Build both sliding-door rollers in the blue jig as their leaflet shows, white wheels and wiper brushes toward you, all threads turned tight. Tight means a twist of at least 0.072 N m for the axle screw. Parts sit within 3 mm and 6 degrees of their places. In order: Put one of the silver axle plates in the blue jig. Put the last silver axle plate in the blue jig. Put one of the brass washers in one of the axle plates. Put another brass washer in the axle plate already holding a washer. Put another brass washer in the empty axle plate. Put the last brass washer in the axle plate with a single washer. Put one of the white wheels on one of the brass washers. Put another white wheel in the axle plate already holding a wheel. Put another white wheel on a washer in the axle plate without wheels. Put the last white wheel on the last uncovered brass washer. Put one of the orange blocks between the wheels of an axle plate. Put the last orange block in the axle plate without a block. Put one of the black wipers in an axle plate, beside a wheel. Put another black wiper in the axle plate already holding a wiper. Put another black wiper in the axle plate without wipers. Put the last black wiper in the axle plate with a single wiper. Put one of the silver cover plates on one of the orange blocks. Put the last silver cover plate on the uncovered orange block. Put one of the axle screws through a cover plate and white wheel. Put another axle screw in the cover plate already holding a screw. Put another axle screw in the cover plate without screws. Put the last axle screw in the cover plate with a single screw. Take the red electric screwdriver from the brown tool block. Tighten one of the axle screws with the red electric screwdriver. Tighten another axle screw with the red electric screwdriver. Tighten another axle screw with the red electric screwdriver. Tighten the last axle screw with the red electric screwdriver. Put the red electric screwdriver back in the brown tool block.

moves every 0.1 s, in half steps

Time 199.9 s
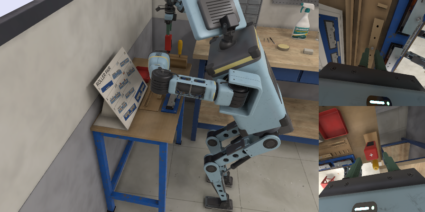C538 R517678685500600501519499598062e589649697 L503726586500600500598500479017e503663508

L504520502
L503524500
L500522500
L500516500
L501510502
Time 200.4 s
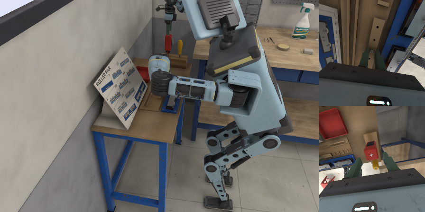C538 R517678685500600501519499598062e589649697 L504731586500600500598500479017e503666509

L500506500
L500502500
hold
L500500500500500500483
L500500500
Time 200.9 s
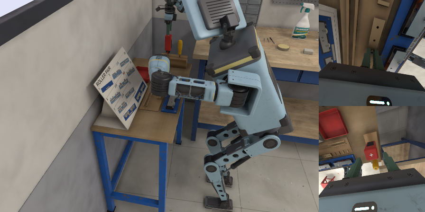C538 R517678685500600501519499598062e589649697 L504732586500600500598500479008e503666509

hold
hold
L500498500
L500484500
L502470499
L505464491e501470492
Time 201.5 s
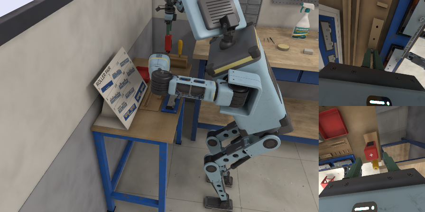C538 R517678685500600501519499598062e589649697 L504727586500600500598500479008e503665509

L512468480e499474480
L524476460
L537484440
L544490424
L547496418
